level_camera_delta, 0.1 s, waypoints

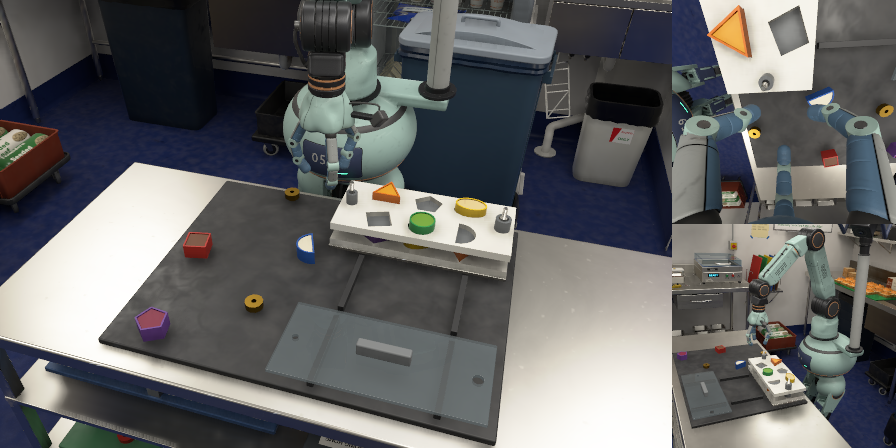R -15 564 887, -1 100 0, -76 -1 -65, 61, tips 0 -38 146, 33 19 146, -33 19 147. Base. Camera 711, 0 61 79, 100 0 0

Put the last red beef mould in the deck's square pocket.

R403514475501513500501t500500500i501500500m500500500 B500500500
